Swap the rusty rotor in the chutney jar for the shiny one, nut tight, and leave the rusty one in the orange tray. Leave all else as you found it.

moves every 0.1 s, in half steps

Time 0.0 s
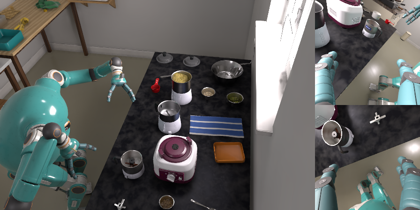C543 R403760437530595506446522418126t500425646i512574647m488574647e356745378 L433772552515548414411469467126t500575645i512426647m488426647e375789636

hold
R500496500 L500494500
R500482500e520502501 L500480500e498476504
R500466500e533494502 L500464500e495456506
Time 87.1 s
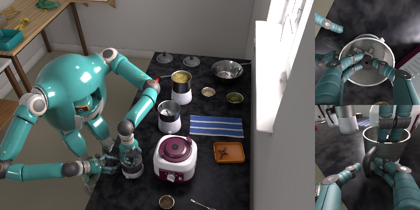C543 R431800460581542541545500411027t500478646i512521647m488521647e310762432 L451790459500600500595500532018t500518645i512483646m488483646e480736529

L499502498500594500500t500484493i500514494m500513495
L501502497500606500500
L501502497500608500500t500483493
L499502498500608500500t500482493i500515494
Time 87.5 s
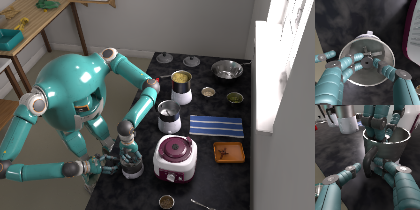C543 R431800460581542541545500411027t500478646i512521647m488521647e310762432 L451791459500600500590500457018t500518645i512483646m488484646e480734528

L499502498500608500500t500481492i500516494m500514495
L499502498500608500500
L499502498500608500500
L499502498500608500500
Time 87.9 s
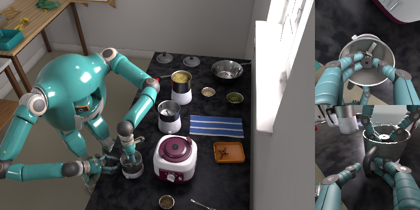C543 R431800460581542541545500411027t500478646i512521647m488521647e310762432 L451791458500600500531500405018t500518645i512483646m488483646e479733528

L499502498498608501500
L499502498499610503500
L497502499500608500500
L497502499500608500500
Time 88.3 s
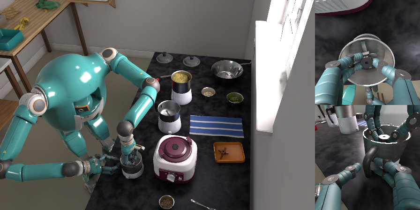C543 R431800460581542541545500411027t500478646i512521647m488521647e310762432 L451791458500600500452500412018t500518644i512483646m488483646e479732528

L497502499500608500500t500482493i500515494
L497502499498608501500
L497502499498608501500
L498502501500608500500
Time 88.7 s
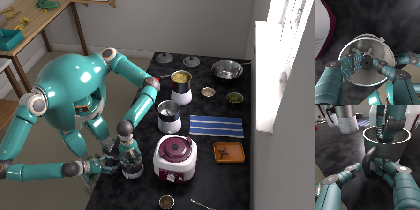C543 R431800460581542541545500411027t500478646i512521647m488521647e310762432 L450791459500600500404500474018t500518645i512483646m488483646e479731528

L498502501500608500500
Ri500501500 L499502503501608502500t500483493i500514495m500513495
L499502503501608502500t500484493
Ri500501500 L501502502500608500500
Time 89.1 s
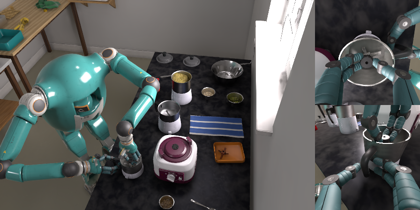C543 R431800460581542541545500411026t500478646i512521647m488521647e310762432 L450791459500600500414500551018t500518645i512483646m488483646e479730528

Ri500501500 L501502502498608501500m500512495
L501502502498608501500
L501502502500608500500
L503502501500608500500
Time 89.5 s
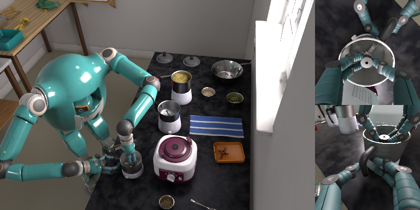C543 R431800460581542541545500411027t500478646i512521647m488521647e310762432 L451791459500600500478500598018t500518645i512483646m488483646e480730528

L503502501501600502500t500482492i500515494m500514495
L503502501500562500500
L500502500500524500500
hold
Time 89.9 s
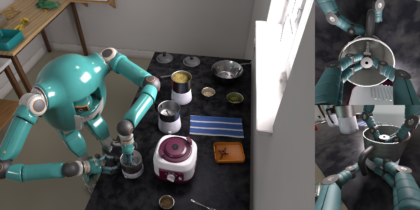C543 R431800460581542541545500411027t500478646i512521647m488521647e310762432 L451791459500600500516500599018t500518645i512483646m488483646e480730528

hold
L500502500500498500500t500486495i500512496m500511497
L500502500500496500500t500495498i500504499m500504499
Lt500501500i500499500m500499500
L500502500502494499500t500502500i500498500m500498500
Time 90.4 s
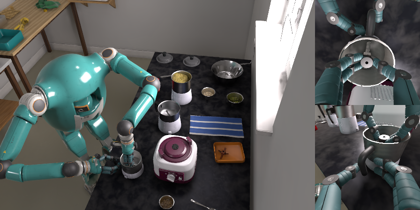C543 R431800460581542541545500411027t500477646i512521647m488521647e310762432 L451791459500600500515500599020t500519645i512482646m488482646e480730528

L500500500502490499500t500503500i500497500m500497500
L500500500500482500500t500504500i500496500m500496500
L500498500500448500500
L501496502500412500500i500497500m500497500
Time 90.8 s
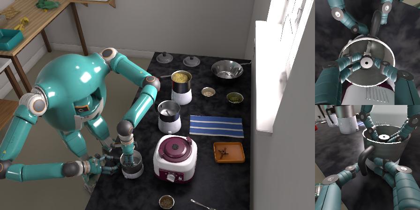C543 R431800460581542541545500411027t500477646i512522647m488521647e310762432 L451791459500600500495500600028t500523645i512478646m488478646e480730528

L500496500500394500500t500502500i500498500m500498500
L500498500500392500500i500498500m500498500
L499500498500392500500
L499500498502392499500
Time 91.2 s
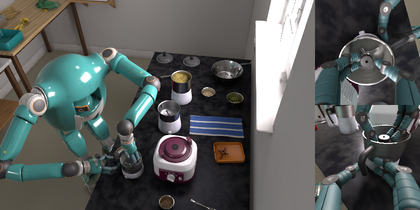C543 R431800460581542541545500411027t500477646i512522647m488521647e310762432 L451790459500600500425500566032t500525645i512476646m488476646e480730528

L499500498502392499500
L499500498499392498500
L500500500499392498500
L500500500500392500500
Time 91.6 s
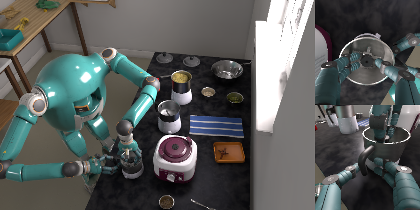C543 R431800460581542541545500411027t500477646i512522647m488521647e310762432 L451790459500600500400500492033t500525645i512476646m488476646e480730528

L501500497500390500500
L501502497500392500500
L502500499500392500500
L500500500502392499500
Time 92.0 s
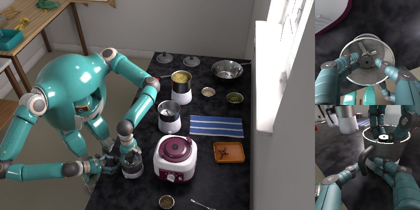C543 R431800460581542541545500411027t500477646i512522647m488521647e310762432 L451790459500600500437500422033t500525645i512476646m488476646e480731528

L502500499502390499500
L502500499500392500500
L501500502500394500500
L501500502500392500500
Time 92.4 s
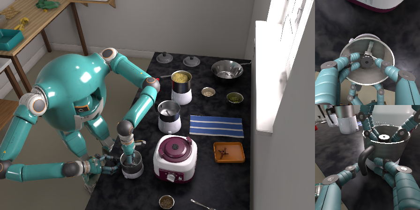C543 R431800460581542541545500411027t500477646i512522647m488521647e310762432 L451790459500600500514500401033t500525645i512476646m488476646e480732528

L501500502502392499500
L501500502502392499500
L500500500500392500500
L500500500500392500500
